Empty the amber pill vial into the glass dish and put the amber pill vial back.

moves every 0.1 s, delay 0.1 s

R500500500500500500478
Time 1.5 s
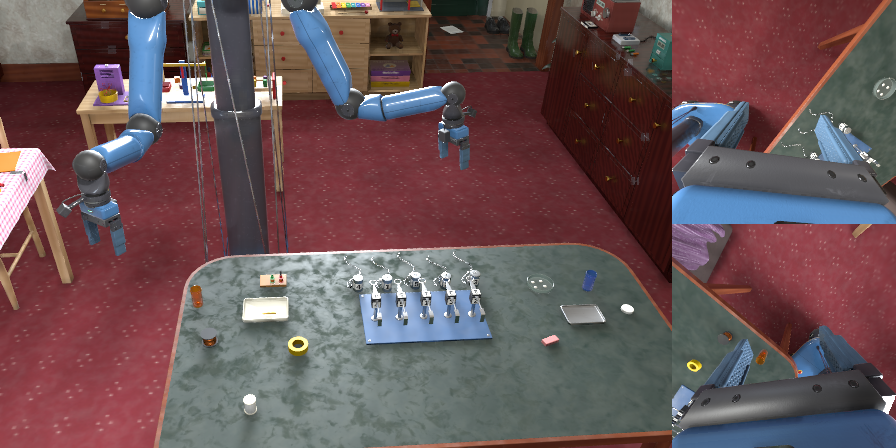C536 R358754575503599487417509555094e368711660 L604754690512599497548491413094e519711707

R502501502499499501500
R506503504497499501500
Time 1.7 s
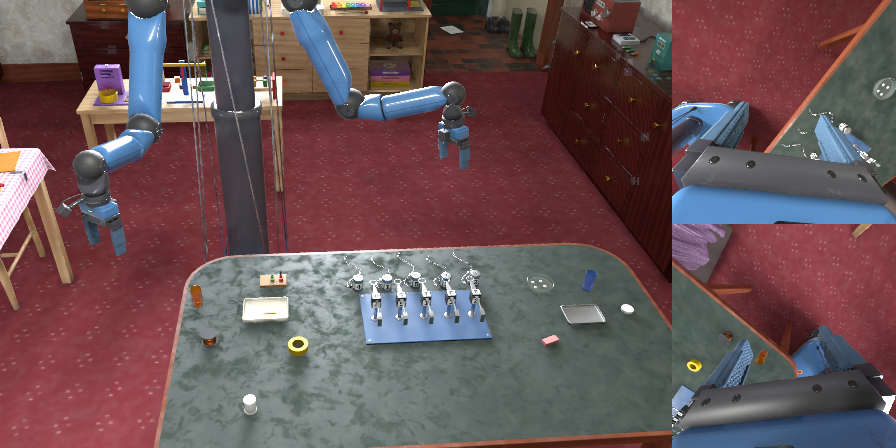C536 R358754575502599487417509555094e368711660 L604754690512599497548491413094e519711707

R513506507494497502500
R520510510490495504500
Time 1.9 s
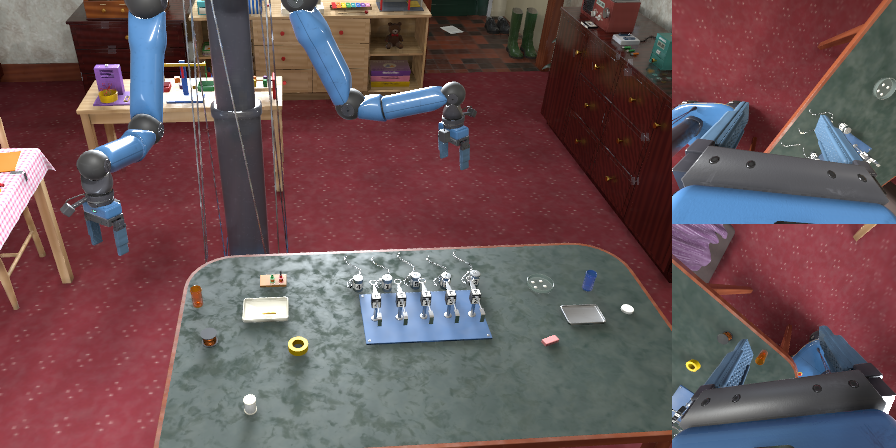C536 R360755576501599484416510554087e369712663 L604754690512599497548491413094e519711707

R526514513487494506500
R529516515485493507500
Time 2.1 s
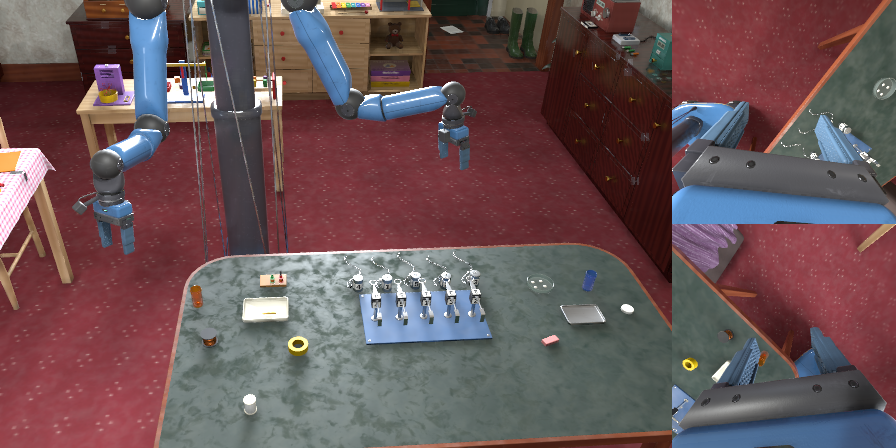C536 R365758579498597476413511549072e371715669 L604754690512599497548491413094e519711707

R531516516484492507500
R531515516484492507500
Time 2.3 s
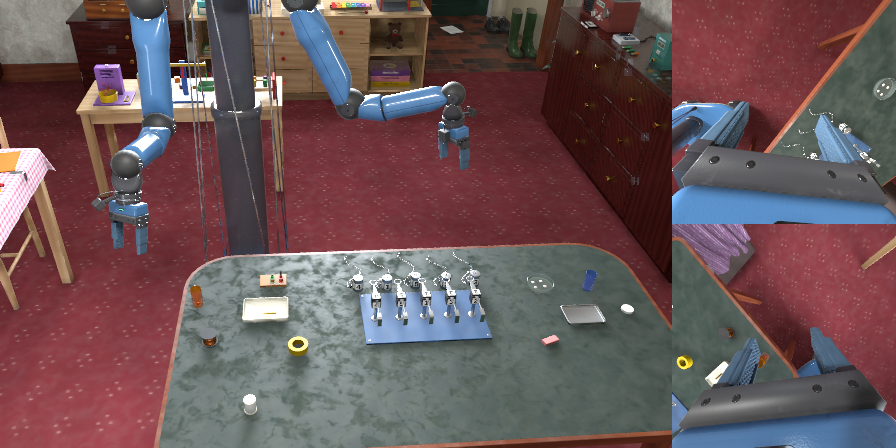C536 R372762582495593465410511543072e374717679 L604754690512599497548491413094e519711707

R530515516484493506500
R531515516484492506500
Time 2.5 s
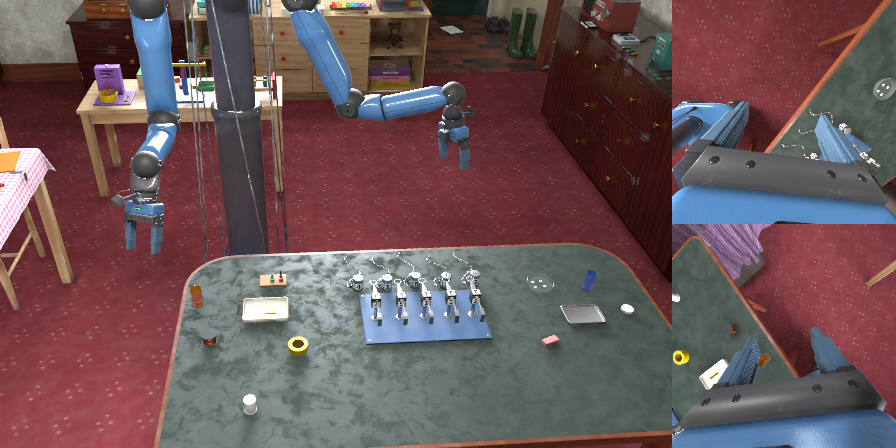C536 R379765585492588453407511536072e375719690 L604754690512599497548491413094e519711707

R531516516485492507500
R531515516485493507500
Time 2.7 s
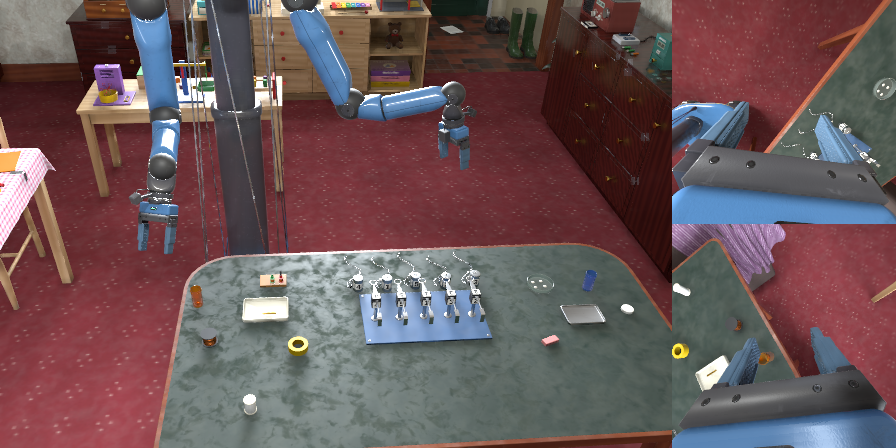C536 R386768589491581443405509529072e374720699 L604754690512599497548491413094e519711707

R531515517484493506500
R532515517484492506500
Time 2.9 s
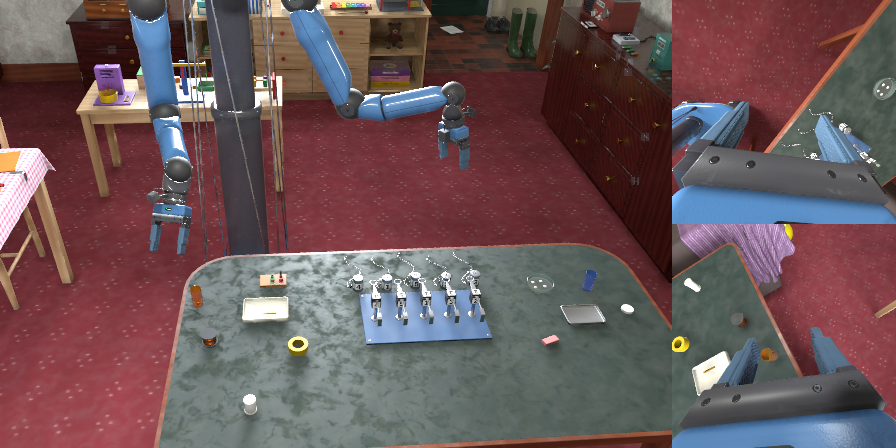C536 R393772592489574433403507523072e372720705 L604754690512599497548491413094e519711707

R531514516485492506500
R528513515487493506500
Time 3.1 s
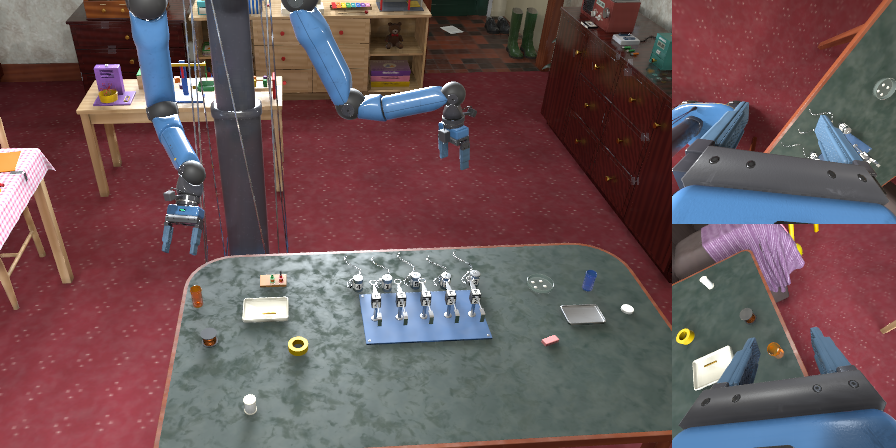C536 R400775596490564424401504517072e369719709 L604754690512599497548491413094e519711707

R522510512490494504500
R515506507493496502500
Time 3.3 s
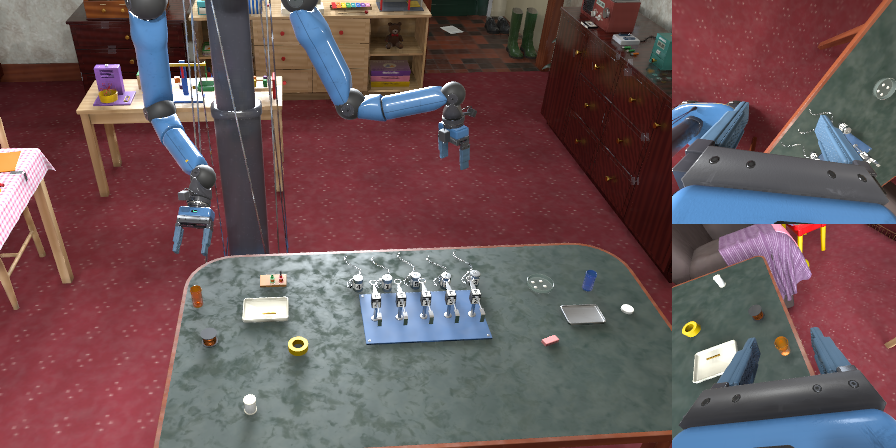C536 R406778599491557418401501511072e367719709 L604754690512599497548491413094e519711707

R508503503496498501500
hold
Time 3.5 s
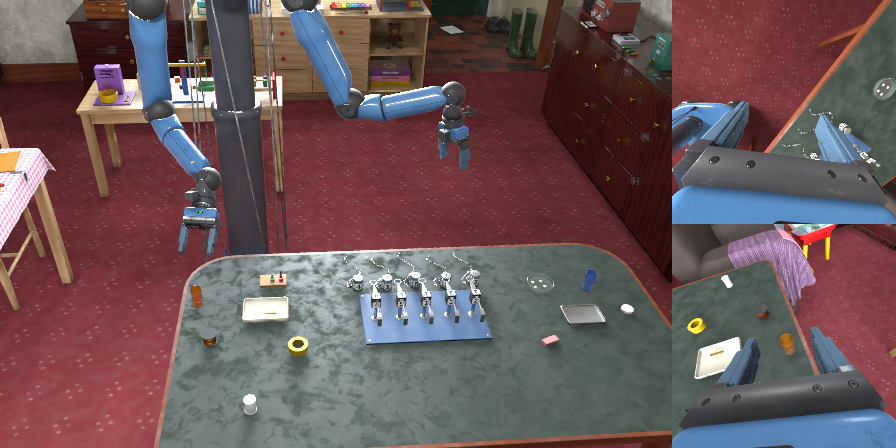C536 R408779601493553415400500509072e366719709 L604754690512599497548491413094e519711707

hold
hold
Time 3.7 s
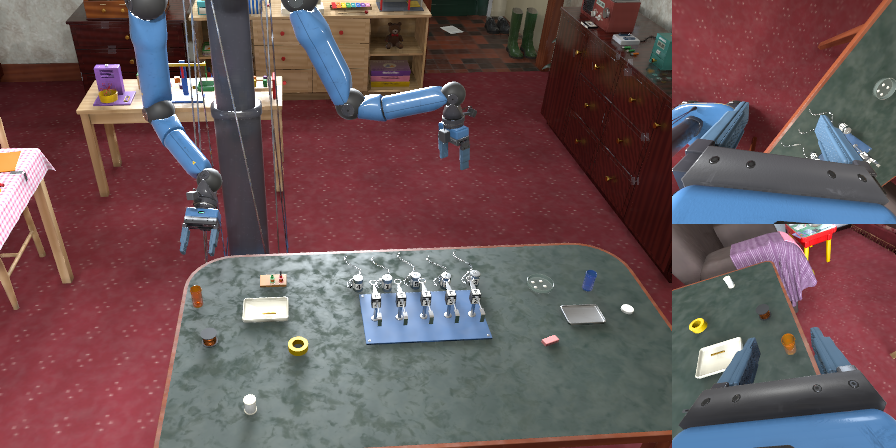C536 R409779600493552415400500509072e366719708 L604754690512599497548491413094e519711707

hold
R499501501
R500505501e500506500 L500505500e500506500
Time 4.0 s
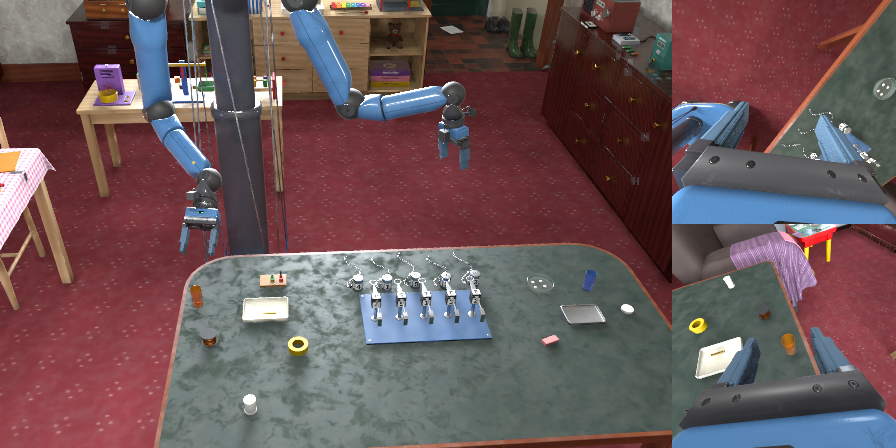C536 R409779600493552415400500509072e366719709 L604754690512599497548491413094e519711707

R500513500e500514500 L500513500e500514500
R500520499e501520499 L500521500e500520500
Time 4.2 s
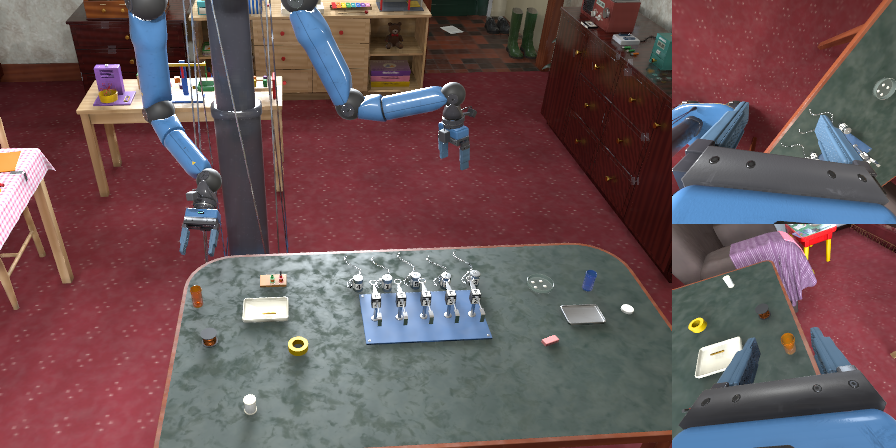C536 R409780601493552415400500509072e366720709 L604755690513599497548491413094e519712707

R500525500e501521499 L500525500e499521500
R500524500e501521499 L500524500e499521500
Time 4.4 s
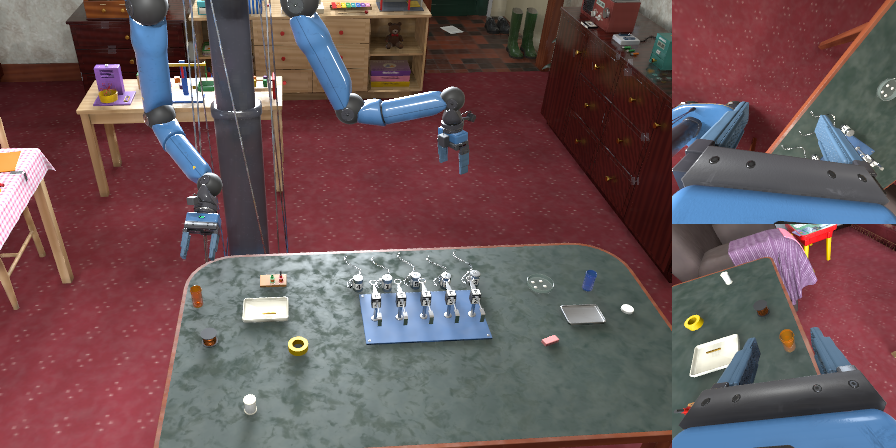C536 R409784601493553415400500509072e367724708 L604760690512599497548491413094e519716707

R500522500e500521499 L500522500e499521500
R499520500e500521500 L500519500e500521500
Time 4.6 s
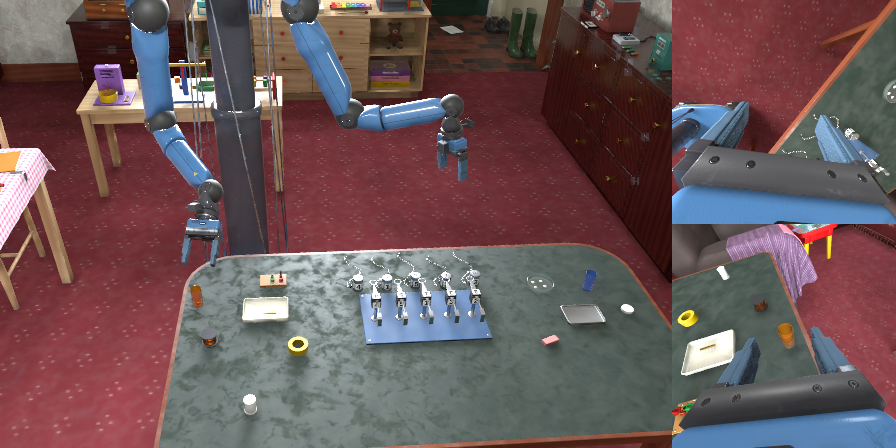C536 R409790601493552415400500509072e367729708 L604766690512599497548491413094e519721707

R499515501e498520502 L500514500e501520500
Re498512502 Le501512500
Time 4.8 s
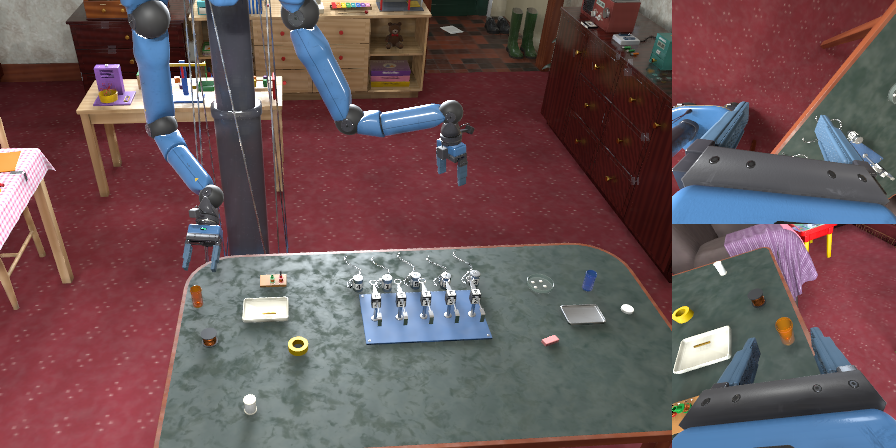C536 R409795600493552415400500509072e367733708 L604770690512599497548491413094e519726707

hold
hold
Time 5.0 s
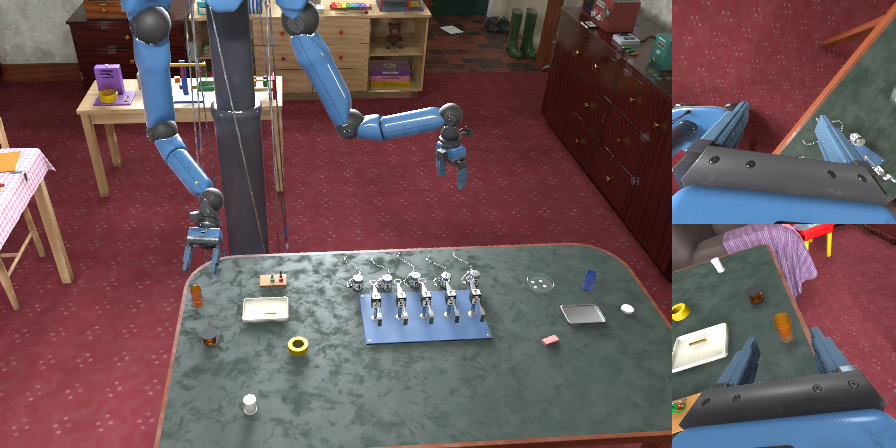C536 R409796601493553415400500509072e366737709 L604772690512599497548491413094e519729707

hold
hold
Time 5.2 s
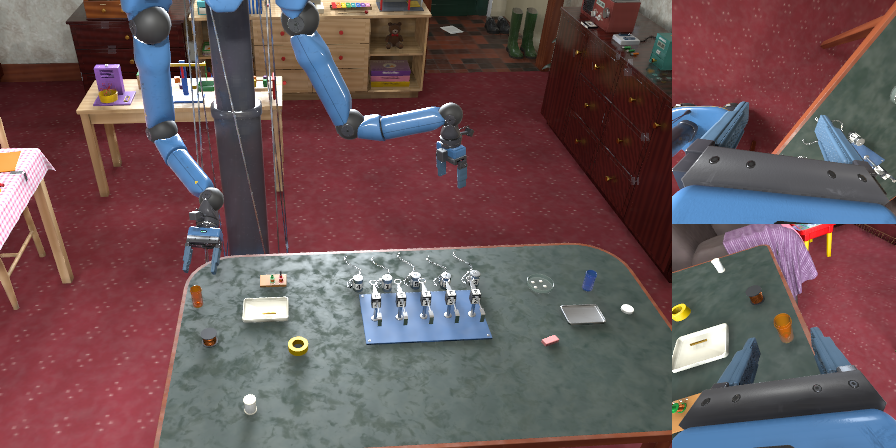C536 R409796601493553415400500509072e366736709 L604771690513599497548491413094e519728707

R500504495
R500509489
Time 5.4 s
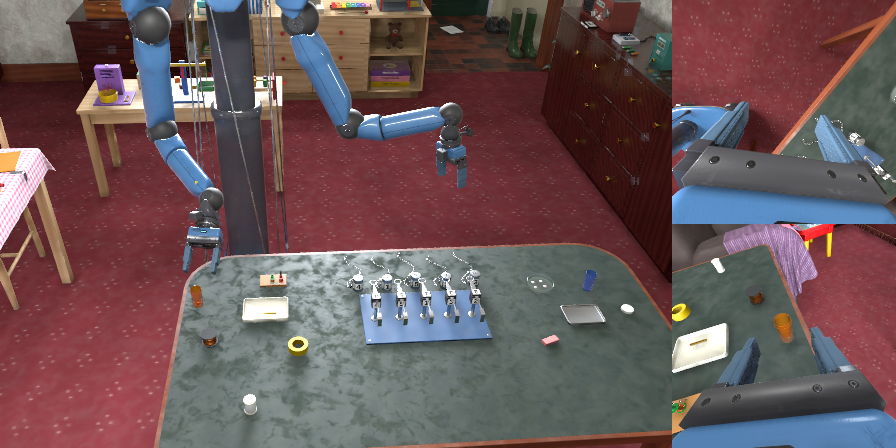C536 R409796600493552415400500509072e366736709 L604771690513599497548491413094e519728707

R499516480
R499522474500500501487
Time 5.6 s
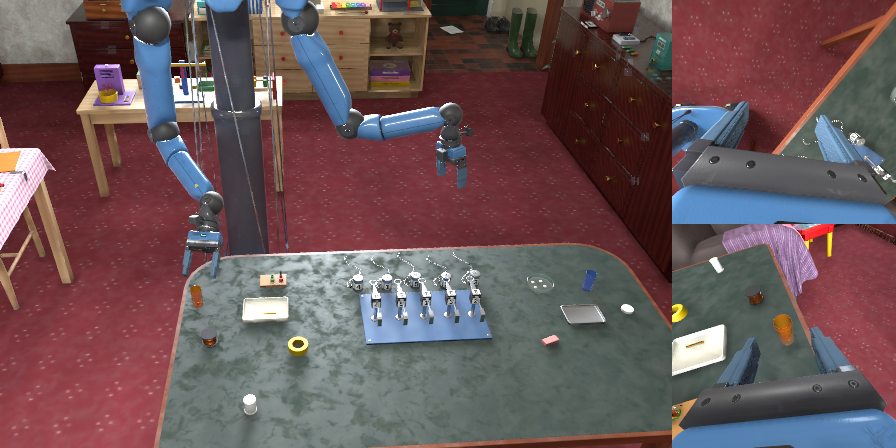C536 R409799597493552415400500509072e368737707 L604771690512599497548491413094e519728707

R499523472
R498521475500500500472
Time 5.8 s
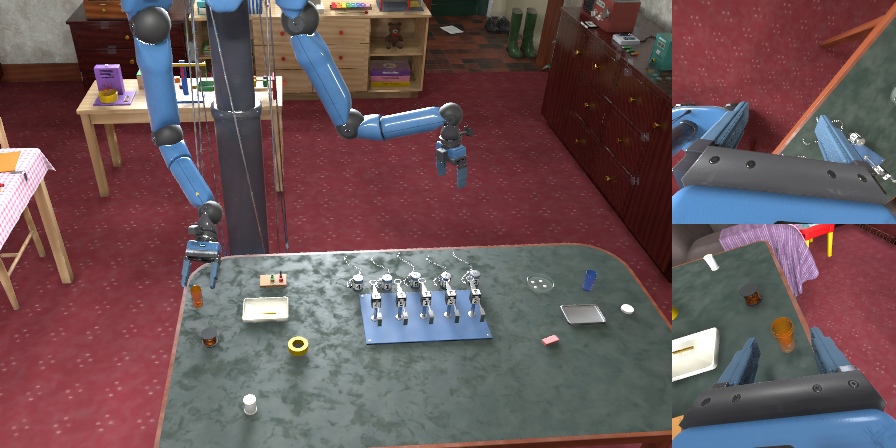C536 R408804591492552415400500509072e372737702 L604771690512599497548491413094e519728707

R498515482
R499509490 L499500501
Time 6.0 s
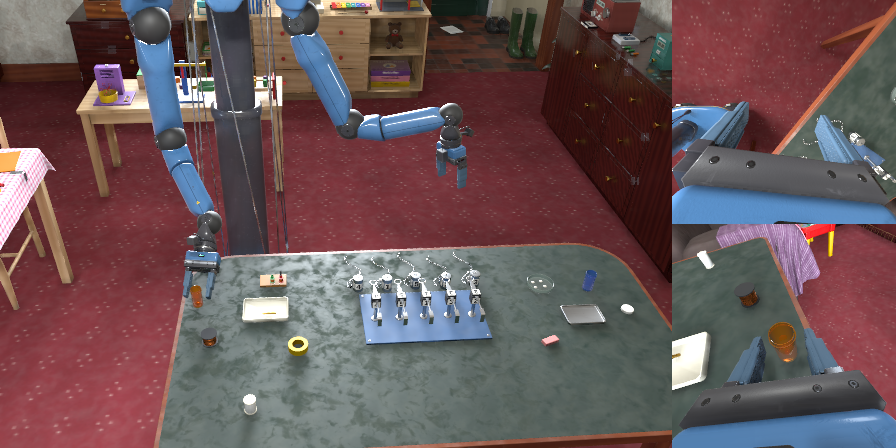C536 R408809586492552415400500509048e376737696 L604772690512599497548491413094e519728707

R500504496
hold
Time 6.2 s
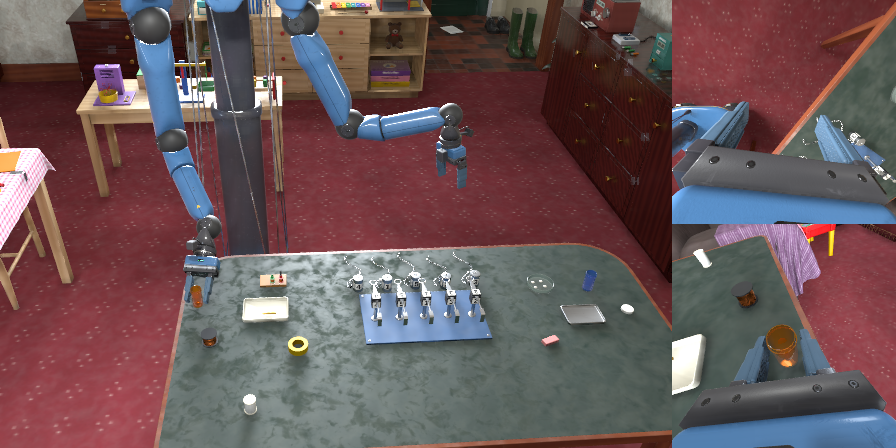C536 R408810584492552415400500509044e378737693 L603772690512599497548491413094e519729707

hold
R500500500500500500460
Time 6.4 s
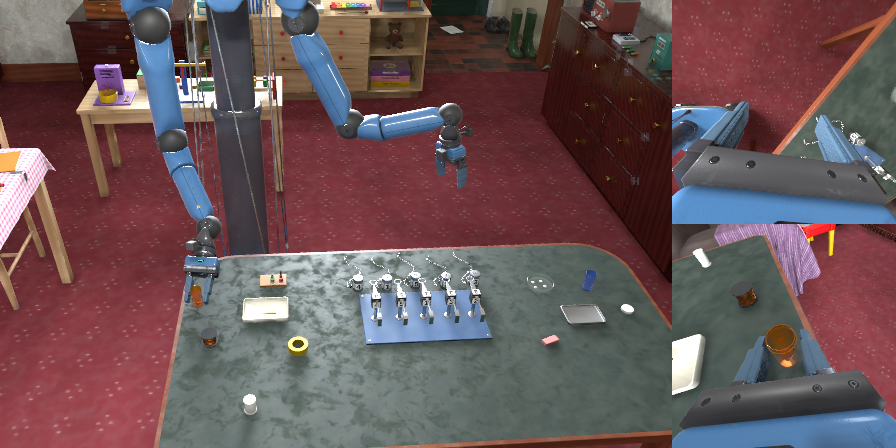C536 R408810584492552415400500509044e378737692 L603772691512599497548491413094e519729707

R500500500500500500460
R500500500500500500460
hold
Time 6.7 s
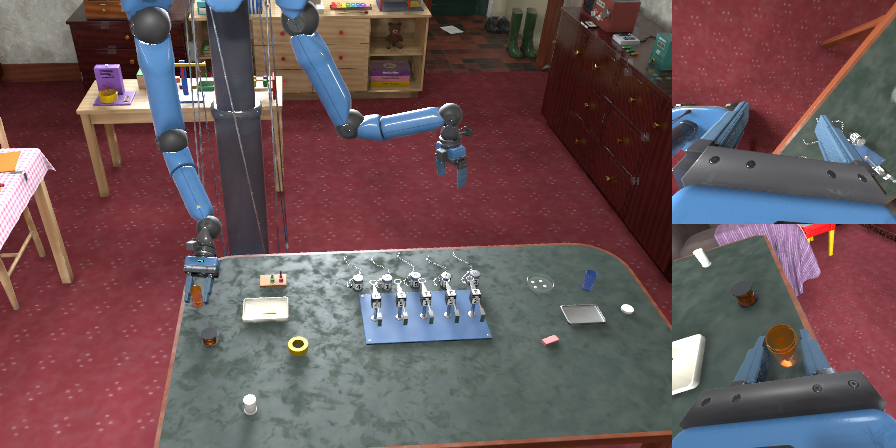C536 R408810584492552415400500509044e378737692 L603772690512599497548491413094e519729707

hold
R500499500500500500490
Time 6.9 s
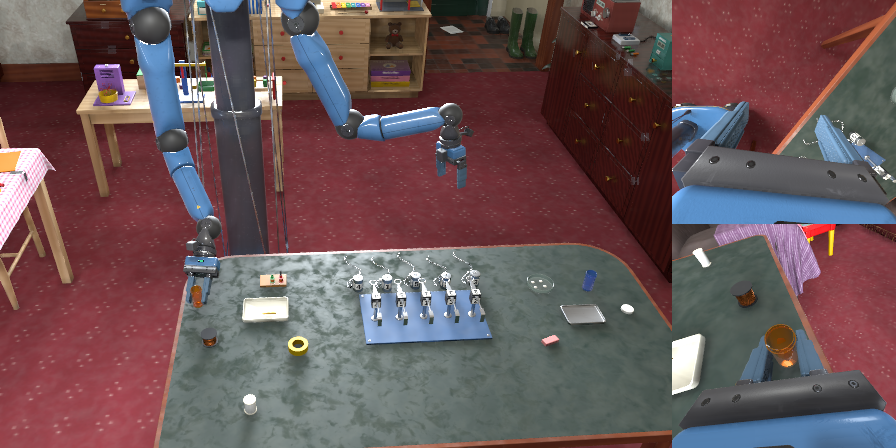C536 R408810584492552415400500509034e378737692 L603772690512599497548491413094e519729707

R500499500500500500490
R500495500500500500490
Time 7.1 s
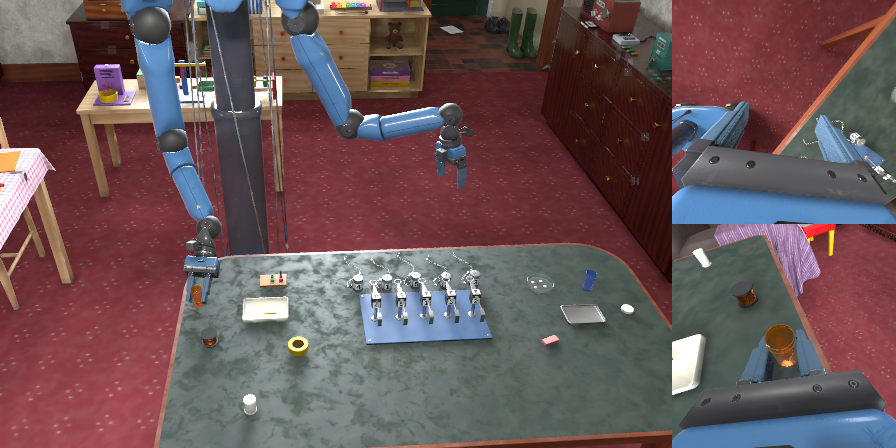C536 R408810584492552415400500509033e378737692 L603772690512599497548491413094e519729707

R500488500
R500477500
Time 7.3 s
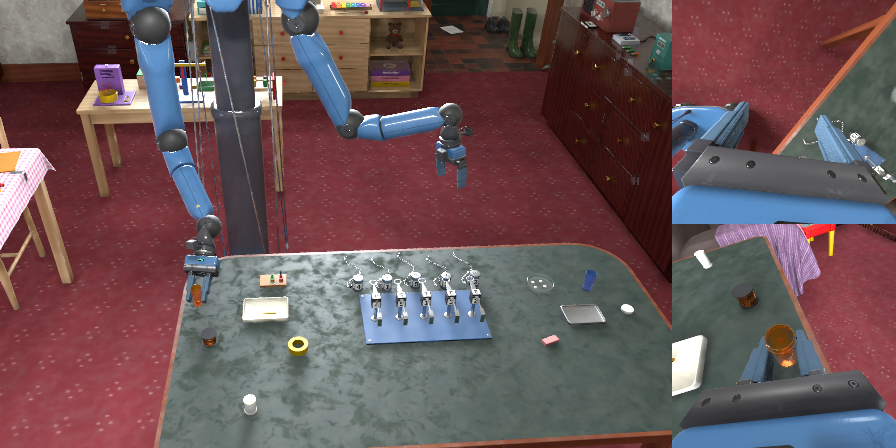C536 R408809584492552415400500509033e378737693 L603772690512599497548491413094e519729707

R499466500
R499456500
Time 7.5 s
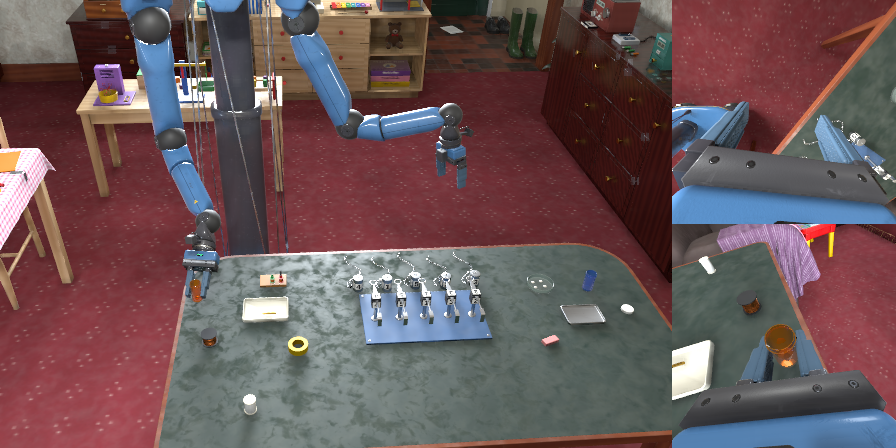C536 R408803584493552415400500509033e376737695 L604772690512599497548491413094e519729707

R500451500
R500454500
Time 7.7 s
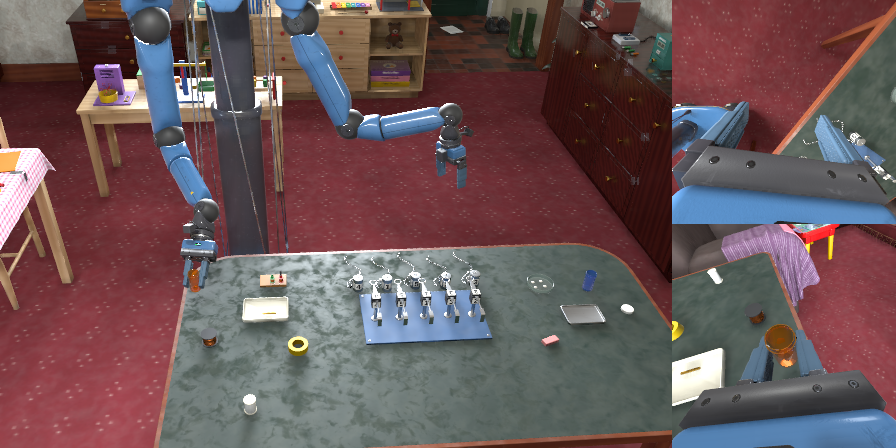C536 R408792584493552415400500509033e374737699 L603772690512599497548491413094e519729707

R500462500
R500473500
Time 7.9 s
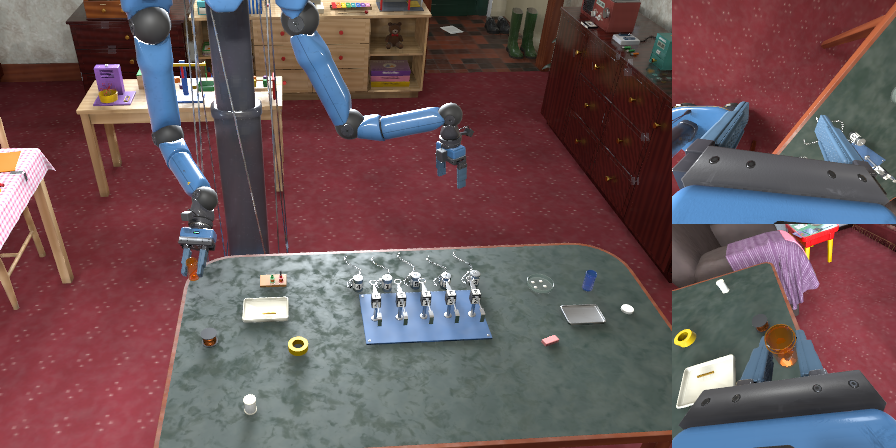C536 R408783584493552415400500508033e373737701 L603772691512599497548491413094e519729707

R500483499
R500492499
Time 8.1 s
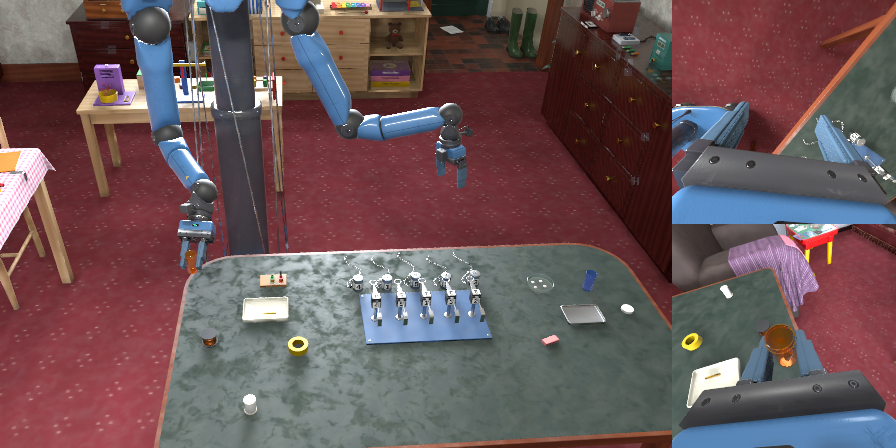C536 R408778584493552415400500509033e372737702 L603772690512599497548491413094e519729707

hold
hold
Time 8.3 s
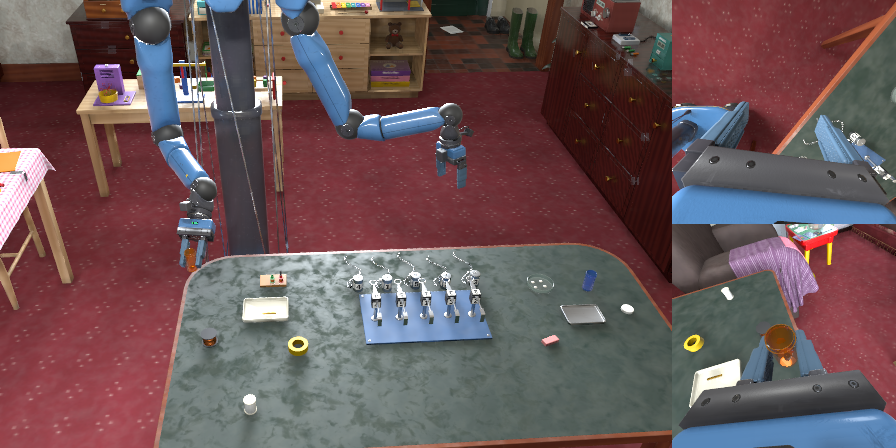C536 R408776584492552415400500509033e372737702 L603772690512599497548491413094e519729707

B500501500
B501504501
B502509502
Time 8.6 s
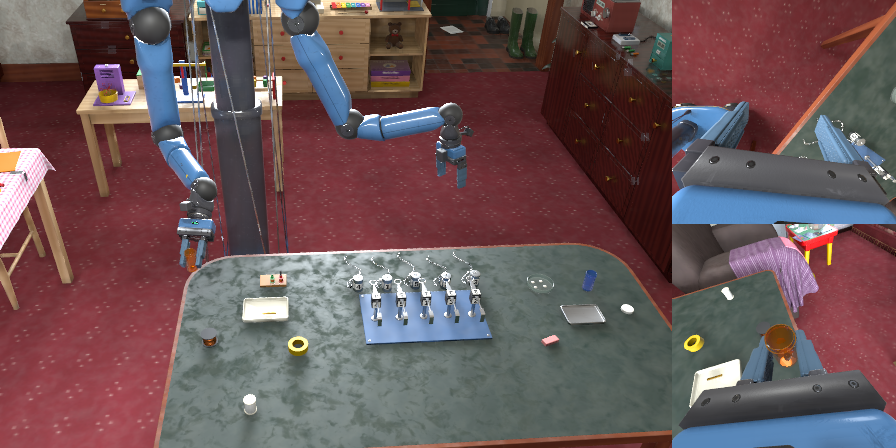C536 R408777584493552415400500509033e372737702 L604771690513599497548491413094e519729707

B502514502
B503519503
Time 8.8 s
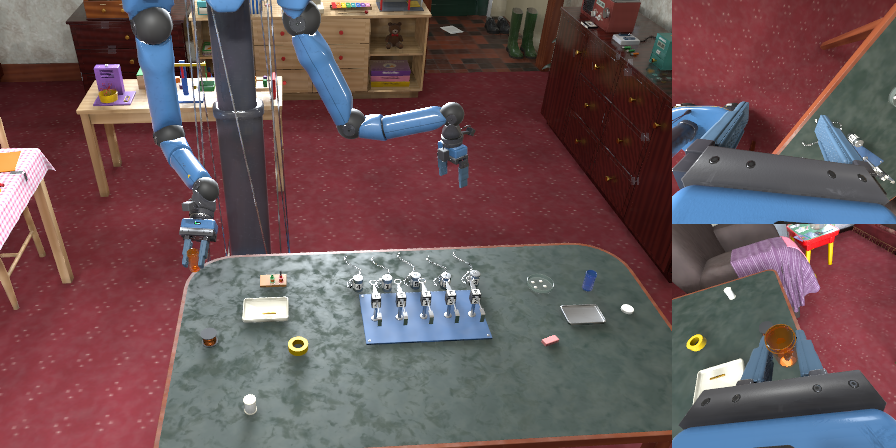C536 R410777584493552415400500508033e374737702 L606771691513599497548491413094e521729707

B504523504
B504527504
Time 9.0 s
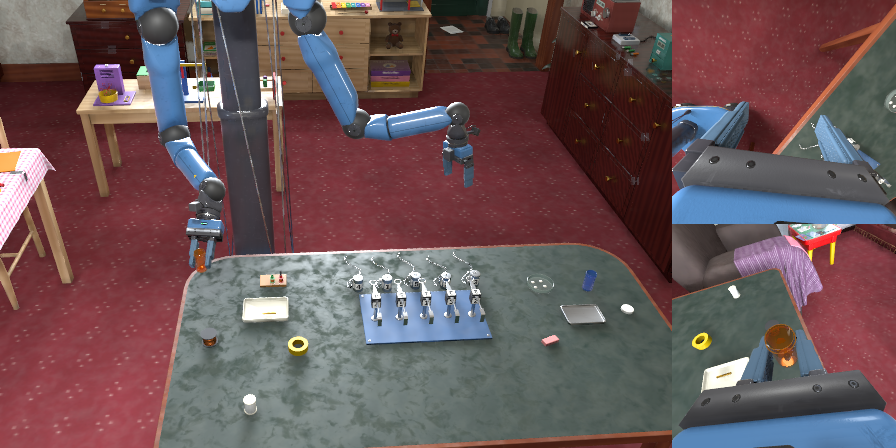C536 R416777583493552415400500508033e378737702 L611771692513599497549491413094e525729707

B505531505
B506536506
